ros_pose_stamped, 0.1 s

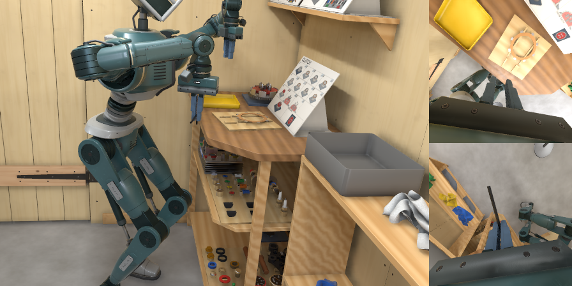R 382 -356 1027, 0 0 -100, -99 -13 0, 4. L 300 260 1118, 0 0 -100, 82 -57 0, 20. Base. Camera 757 -1472 1388, -25 90 -35, 95 30 7
right_pose: {position: {x: 0.3817, y: -0.3562, z: 1.0266}, orientation: {x: 0.752, y: -0.659, z: 0.001, w: 0.002}}
right_gripper: {position: 0.0040}
left_pose: {position: {x: 0.3000, y: 0.2602, z: 1.1180}, orientation: {x: -0.886, y: -0.464, z: -0.001, w: 0.002}}
left_gripper: {position: 0.0204}
base: {forward: 0.0000, left: 0.0000, turn_left: 0.000}

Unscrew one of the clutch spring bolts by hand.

right_pose: {position: {x: 0.3816, y: -0.3561, z: 1.0268}, orientation: {x: 0.752, y: -0.659, z: 0.001, w: 0.002}}
right_gripper: {position: 0.0005}
left_pose: {position: {x: 0.3033, y: 0.2696, z: 1.1145}, orientation: {x: -0.888, y: -0.460, z: -0.001, w: 0.002}}
left_gripper: {position: 0.0174}
